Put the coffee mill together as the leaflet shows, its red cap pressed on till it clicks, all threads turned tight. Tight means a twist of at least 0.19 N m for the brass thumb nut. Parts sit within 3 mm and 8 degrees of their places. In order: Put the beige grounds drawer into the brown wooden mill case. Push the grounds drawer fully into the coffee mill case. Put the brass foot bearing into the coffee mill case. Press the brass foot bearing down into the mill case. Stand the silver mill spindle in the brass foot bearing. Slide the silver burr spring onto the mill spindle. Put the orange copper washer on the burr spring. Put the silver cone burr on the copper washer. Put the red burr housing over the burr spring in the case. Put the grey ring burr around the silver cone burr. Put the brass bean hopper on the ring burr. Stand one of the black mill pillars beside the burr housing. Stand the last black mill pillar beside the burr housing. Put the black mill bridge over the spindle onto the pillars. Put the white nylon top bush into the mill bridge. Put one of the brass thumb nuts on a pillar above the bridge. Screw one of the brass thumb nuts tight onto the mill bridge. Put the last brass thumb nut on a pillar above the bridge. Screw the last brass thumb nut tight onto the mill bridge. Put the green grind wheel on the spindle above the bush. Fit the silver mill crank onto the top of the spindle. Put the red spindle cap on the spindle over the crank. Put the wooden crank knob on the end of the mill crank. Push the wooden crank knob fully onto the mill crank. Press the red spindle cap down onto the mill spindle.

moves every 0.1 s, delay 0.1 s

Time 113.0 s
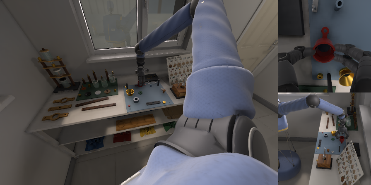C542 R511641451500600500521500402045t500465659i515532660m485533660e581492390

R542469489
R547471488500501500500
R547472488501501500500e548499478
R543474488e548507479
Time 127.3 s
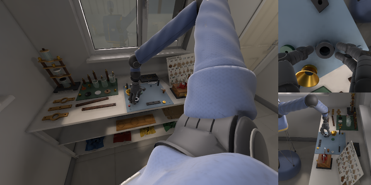C542 R498650398500600500452500412054t500462670i515539672m485539672e580493390

R500500498t500503499i500497498m500497498
Rt500505499i500496498m500496498
Rt500495499i500504499m500504499
Rt500493498
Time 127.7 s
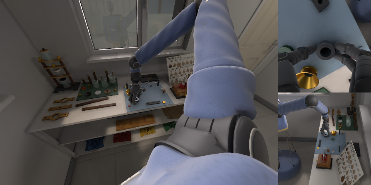C542 R498651398500600500452500412050t500463669i515536670m485536670e580493391

Rt500493499
R499498498t500502495i500497493m500497493
R499499497t500506492
R499499496i500496493m500496493
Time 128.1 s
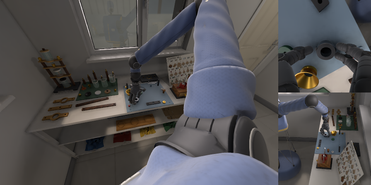C542 R498651397500600500452500412055t500460665i515537665m485537666e580493391

R499499497i500496496m500496496
Ri500496498m500496498
Rt500501499i500496499m500496499
Rt500502500i500495500m500494500
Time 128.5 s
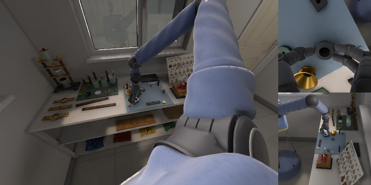C542 R498651397500600500452500412046t500463659i515532660m485532661e580493391

Rt500504500i500495500
Rt500501501i500499499m500499499
Rt500504499i500497498m500497498
Rt500507498i500494497m500494497
Rt500509497i500493497m500493497
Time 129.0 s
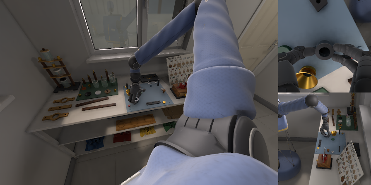C542 R498651397500600500452500412042t500466659i515530660m485529660e580493391

Rt500508497
Rt500509496i500491498m500491498
hold
Rt500509496
R500492499
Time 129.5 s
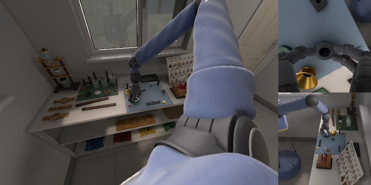C542 R498651397500600500452500412041t500466659i515529660m485529660e580493391

R500483499
R510476501500498500500
R528473506500496500500
R541474510500495500500
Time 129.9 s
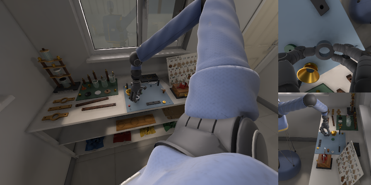C542 R504643398500600500454500411041t500466659i515529660m485529661e590490386

R544476512500494500500
R543478512500494499500
R540479511500494499500
R539479511501493499500
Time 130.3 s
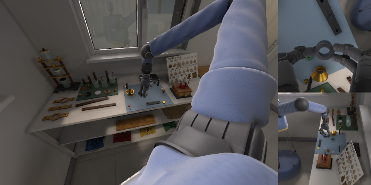C542 R521634403499600500462499407041t500466659i515529660m485529661e611491376

R538480511501493499500e543515479
R537481510500493499500e539515480
R536482509500493499500e523493477
R538480510501493498500e514477473
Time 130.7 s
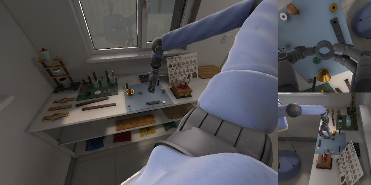C542 R537627408498600500473499404041t500466659i515529660m485529661e627493365

R539478510501493498500e515480473
R543477512500492499500e520486471
R547476513500491500500e518486470
R549476513501490499500
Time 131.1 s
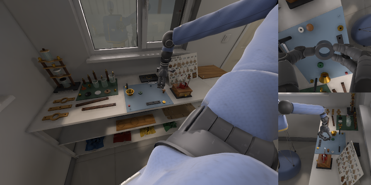C542 R556618414498600500484500401041t500466659i515529660m485529661e635485352

R548475513501490499500
R547475513500491499500
R548474513500491499500
R548475513501491499500
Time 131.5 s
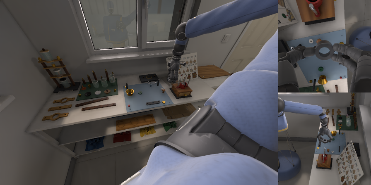C542 R577608420498600500499500400041t500466659i515529660m485529661e640478339

R548475513501492499500
R548475512500492499500
R548475512500493499500
R545480512501494499500
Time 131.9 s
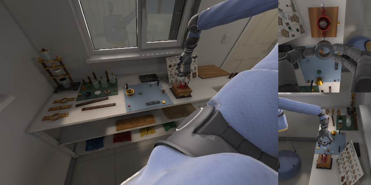C542 R598598425498600500511500401041t500466659i515529660m485529661e640471330

R539487510501495500500
R526498507
R510508502500499499500
R501510499
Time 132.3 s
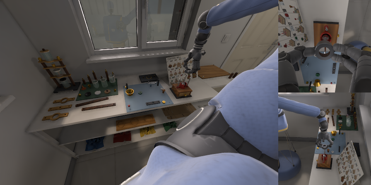C542 R610597429498600500516500401041t500466659i515529660m485529661e640470328

hold
R499498498
hold
R500498498
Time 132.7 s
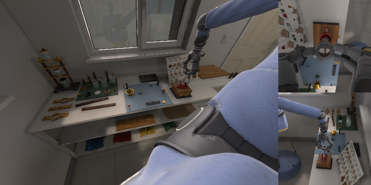C542 R610599429499600500516500401041t500466659i515529660m485529661e640471329

R500506498
R499517498
R498527497
R498532496499500500500
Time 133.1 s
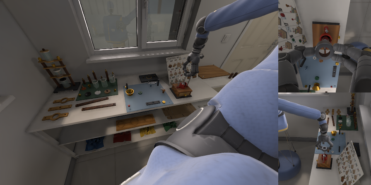C542 R610606428499600500516500401041t500466659i515529660m485529661e642475331

R499532496
R499530497499500500500
R499522497
R499514497
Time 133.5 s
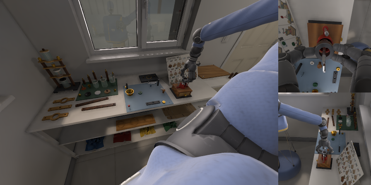C542 R609620427499600498516498401041t500466659i515529660m485529661e644482336

R499505498
R499500498
hold
hold
hold
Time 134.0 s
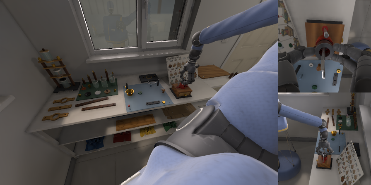C542 R609622427499600498516498401041t500466659i515529660m485529661e644483337

hold
R500499499
R500500499
R500501499
R500502499
R500503498
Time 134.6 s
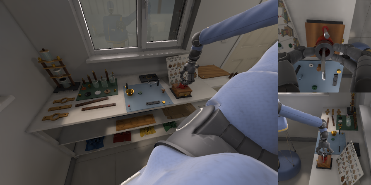C542 R609623427499600498516498401041t500466659i515529660m485529661e644483338

R500502498
R500502499
R500501499
hold
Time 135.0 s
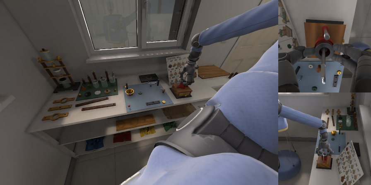C542 R609625427499600498516498401041t500466659i515529660m485529661e645485338

hold
Rt500508497i500493497m500493497
Rt500504499i500497499m500497499
Rt500499500i500501500m500501500
Rt500498500i500502500m500502500
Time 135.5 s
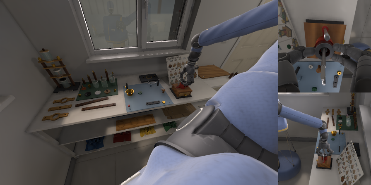C542 R609626427499600498516498401043t500465659i515530661m485530661e645484338

Rt500497500i500503500m500503500
Rt500497502i500504500m500504500
Rt500494509i500512513m500513513
Rt500483517i500518517m500518517
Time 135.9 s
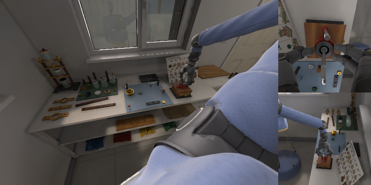C542 R609625428499600498516498401054t500460663i515537665m485536665e645484338

Rt500483514i500515512m500515512
Ri500511505m500511505
Ri500506502
hold
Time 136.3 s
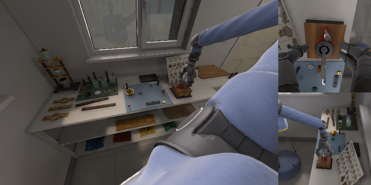C542 R609625427499600498516498401089t500443677i515554678m485554678e645484338

hold
hold
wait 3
R500491499
R500480499
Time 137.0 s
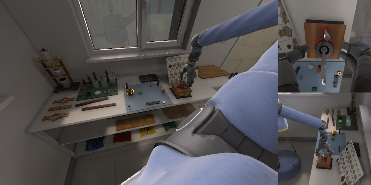C542 R609624427499600498516498401090t500443677i515556678m485555678e644484338

R500465498
R499453498
R495449498e488476488
R489452498
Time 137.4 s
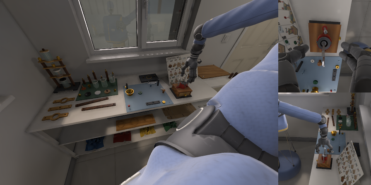C542 R609607427499600499516499401090t500443677i515556678m485555678e641474332

R475472498
R459496497500501500500
R450512496
R447515496500502501500
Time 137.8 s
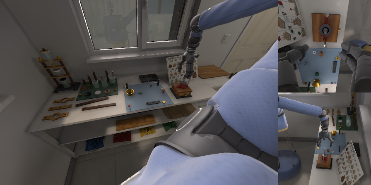C542 R593602427499600499515499401090t500443677i515556678m485555678e638473335

R448514495500502501500
R448513494500502501500
R448512494500502500500
R448513494500502500500
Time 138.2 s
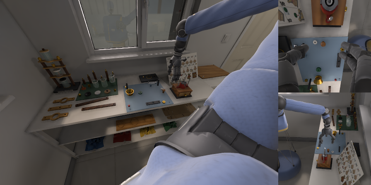C542 R571609425499600498512499401090t500443677i515556678m485555678e633478347

R448513496501502501500
R449513495501502501500e481511530
R449513495500503501500e475508531
R448513495500503501500
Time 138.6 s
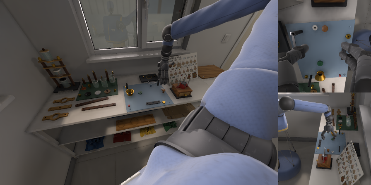C542 R548615424500600499508499400090t500443677i515556678m485555678e624482360

R448513496501502501500
R449512496501502501500
R449512495500502501500
R448512495500502501500
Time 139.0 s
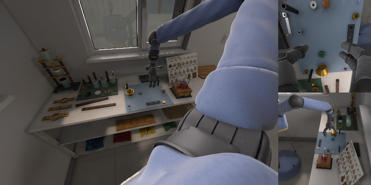C542 R526622422500600499505499400090t500443677i515556678m485555678e608482372

R448512496501502501500
R449512496501502501500
R448513496500502501500
R448513496500502501500
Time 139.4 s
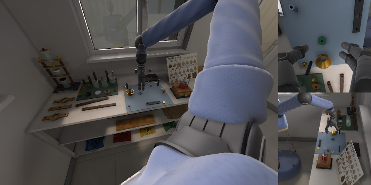C542 R504628421500600500502500400090t500443677i515556678m485555678e587481382

R451512496
R455510496501501501500
R468509498
R481509498500501501500
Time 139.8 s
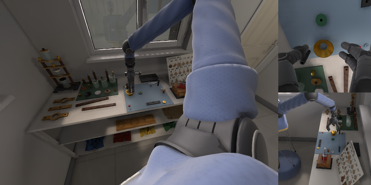C542 R486634420501600500500500400090t500443677i515556678m485555678e569483388

R492506499
R498502499
R500499499
hold
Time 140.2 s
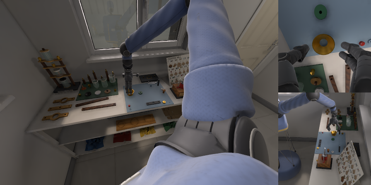C542 R483636420500600500499500400090t500443677i515556678m485555678e567484389

hold
R500506500
R500517500
R500525500
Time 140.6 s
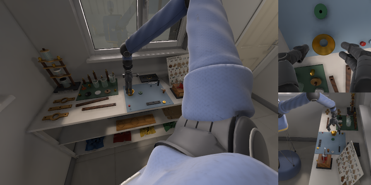C542 R483638420500600500500500400090t500443677i515556678m485555678e566484389

R500526500
R500521499
R500512498
R500504498
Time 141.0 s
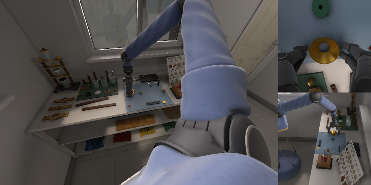C542 R483649420500600500500500400090t500443677i515556678m485555678e563491393

hold
R500499499
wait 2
R500499499501500500500
Rt500505500i500495500m500495500
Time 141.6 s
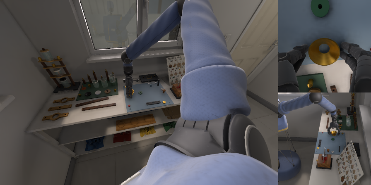C542 R483649420500600500500500400090t500443677i515556678m485555678e562491393

hold
Rt500505500m500495500
Rt500505500i500495500m500495500
Rt500505499i500495500m500495499
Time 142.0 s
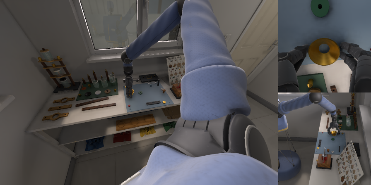C542 R483649420500600500500500400081t500448677i515554678m485550678e562491394

Rt500505497m500495497
Rt500505495i500495500m500494493
R500500499t500505492i500495500m500495492
R500502499t500504493i500495500m500496493
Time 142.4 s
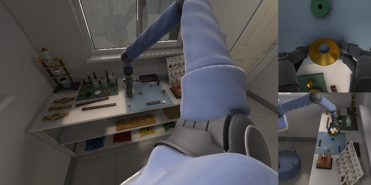C542 R483649420500600500500500400069t500455673i515552678m485542673e562491394

R500503499t500504492i500495500m500496492
R500504499t500503495m500496493
R500505499i500499501m500498496
R500506500t500501505i500497501m500500502
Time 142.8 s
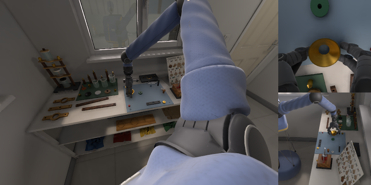C542 R483650420500600499500499400062t500460664i515552677m485537663e562492394

R500508500t500503506i500493501m500497503
R500509499t500507503i500489501m500494501
Rt500507500
Rt500507495i500488501m500494495
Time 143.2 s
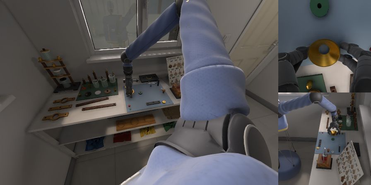C542 R483650421501600497500497400057t500463669i515551676m485535666e561492395

hold
Rm500495496
hold
Rt500504498i500488501m500494497
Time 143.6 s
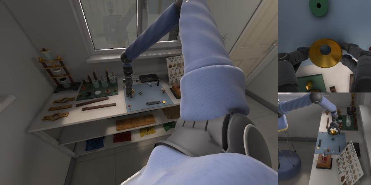C542 R483650421501600496500496400055t500466665i515550676m485535663e561493395

Rt500504498
hold
Rt500504497m500494497
hold
hold
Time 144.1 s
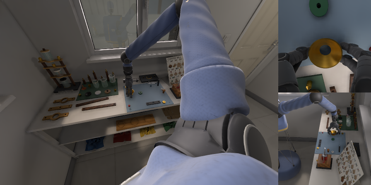C542 R483651421501600496500496400055t500465664i515550676m485535662e561493395

hold
Ri500487501
Rm500493497
hold
hold
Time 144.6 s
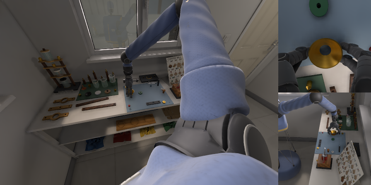C542 R483651420501600496500496400055t500465663i515550676m485535661e561493395

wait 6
R500502501
R501495501
R507480501
R516466500
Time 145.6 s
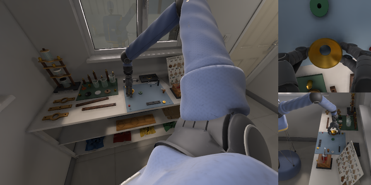C542 R483650421501600498500498400052t500465664i515544677m485534661e562492394

R531464499502499500500
R544470500501498499500
R551476502500498499500t500505498m500494497
R552478503500498499500
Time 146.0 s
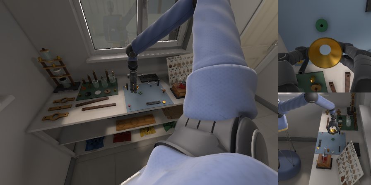C542 R499636421500600500501500400048t500465663i515538677m485534661e583484385

R551480503500498498500
R551479503500498498500
R551478502500498498500
R553478502500498498500
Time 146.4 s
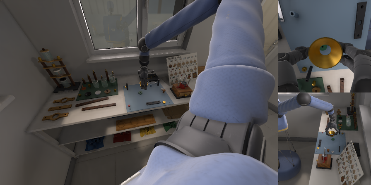C542 R521627423501600501504500400048t500466663i515538677m485534661e604482374

R552478503500498498500
R552479503500498497500
R552479503500497497500
R553478503
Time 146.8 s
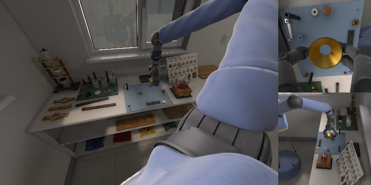C542 R543619424502600501508501400048t500466663i515538677m485534661e620481362

R552478503500498498500
R553477503500498497500
R553477503500498497500
R553477503500498498500
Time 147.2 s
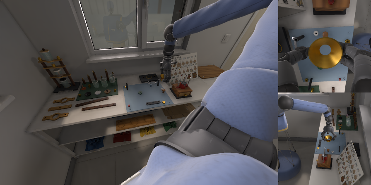C542 R565610426504600501511500401048t500466663i515538677m485534661e630477349

R553478502500498498500
R553477503500498498500
R552478503500498498500e505486477
R551479503501498498500e503486479
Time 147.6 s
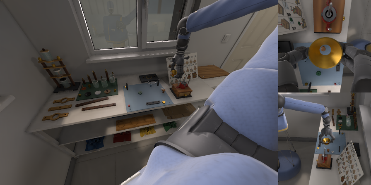C542 R588602427505600501514500401048t500466663i515538677m485534661e635472337

R549483502
R543489502500499499500
R528501501
R512510500
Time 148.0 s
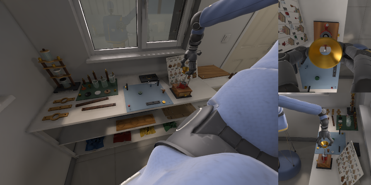C542 R608597429506600501516500401048t500466663i515538677m485534661e638469331

R503509499
hold
R499497498501500499500
hold
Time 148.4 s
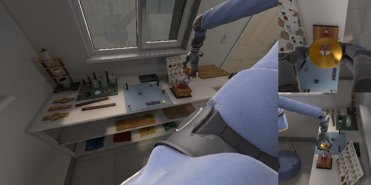C542 R610600428506600501516500401048t500466663i515538677m485534661e638470331

hold
hold
hold
hold
